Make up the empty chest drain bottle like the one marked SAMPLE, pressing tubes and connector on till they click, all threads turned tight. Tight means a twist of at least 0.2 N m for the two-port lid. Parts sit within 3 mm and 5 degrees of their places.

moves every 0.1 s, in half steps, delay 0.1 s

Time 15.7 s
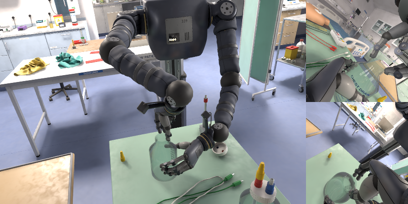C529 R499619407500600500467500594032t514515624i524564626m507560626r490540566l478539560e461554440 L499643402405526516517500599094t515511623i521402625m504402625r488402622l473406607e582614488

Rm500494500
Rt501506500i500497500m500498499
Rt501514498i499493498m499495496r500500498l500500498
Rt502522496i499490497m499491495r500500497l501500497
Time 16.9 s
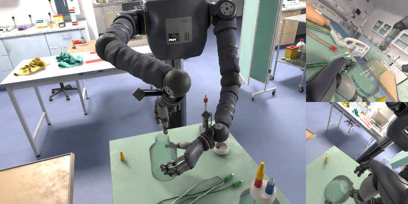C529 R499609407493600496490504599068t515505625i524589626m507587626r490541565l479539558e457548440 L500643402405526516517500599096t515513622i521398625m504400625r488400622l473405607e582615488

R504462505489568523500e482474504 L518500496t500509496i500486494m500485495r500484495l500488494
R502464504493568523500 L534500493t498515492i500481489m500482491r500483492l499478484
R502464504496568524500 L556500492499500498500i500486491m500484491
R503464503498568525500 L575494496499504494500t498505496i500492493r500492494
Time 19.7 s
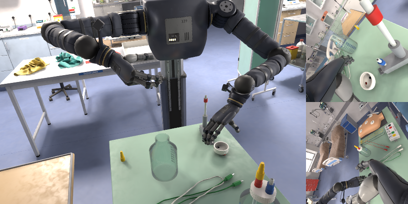C529 R495563416595517528517548414082t515498624i524595625m507595626r490540566l478539559e394542486 L556645426507597479595500532096t515527614i521379614m504378615r488378612l472384593e635592494

L499500498
hold
hold
hold
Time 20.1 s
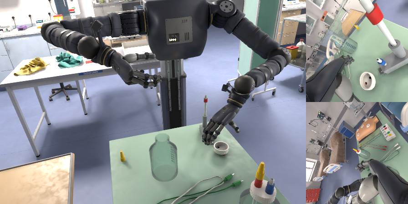C529 R495563416596515524514548413082t515498624i524595625m507595626r490540566l478539559e393542488 L556645426507598479595500532096t515527614i521379614m504378615r488378612l472384593e635592493

Lt500499501i500502502m500501501r500501500
Lt502495504i501506505m501504503r500520506l499501501
R500500500 Lt502490507i502511509m502510507r500559497l502535513
Lt500487507i502513508m502513508r501573472l505568499
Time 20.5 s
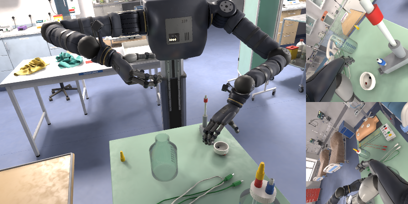C529 R495563416596515524514548413082t515498624i524595625m507595626r490540566l478539559e393542487 L556645426507598479595500532096t516523618i522384619m505382619r487406617l472394601e635592493

Lt501490505i502510505m501511506r502554454l507569467
Lt500494502r502521462l505537454
Lt499497501r501505480l502509472
Lr501501495
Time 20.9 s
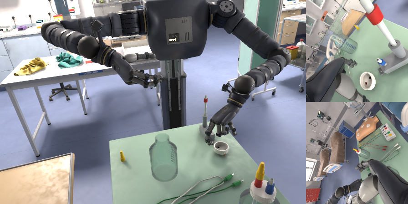C529 R495563416596515524514548413082t515498624i524595625m507595626r490540566l478539559e393542487 L556645426507598479595500532096t516512623i524394624m506393625r490459571l479462566e635592493

Lr500500498l501500498
Lr500500498
Ll500500498
hold
Ll500500499
hold
Ll500499499
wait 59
L500520500t500490501i500509501m500506500
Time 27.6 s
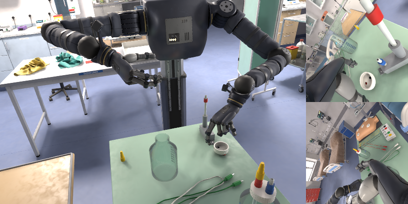C529 R495563416596515524514548413082t515498624i524595625m507595626r490540566l478539559e393542487 L556645426507598479595500532096t515512623i524394624m506393625r490460566l479461560e635592493

L500540500
L501546502t500491501i500508501m500506500
L500538500t500493500i500506500m500506500
L500528500t500493500i500506500m500506500
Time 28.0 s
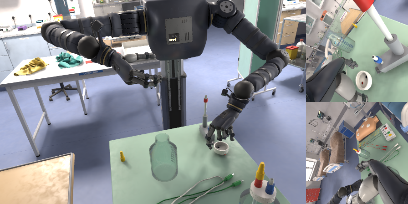C529 R495563416596515524514548413082t515498624i524595625m507595626r490540566l478539559e393542487 L556652426507598479595500532084t515501624i524404625m506400625r490460566l479461560e634595495

L500520500t500494500i500505500m500506500
L500512500t500493500i500506500m500506500
Lt500494500i500506500m500505500
Lt500495500i500506500m501505500
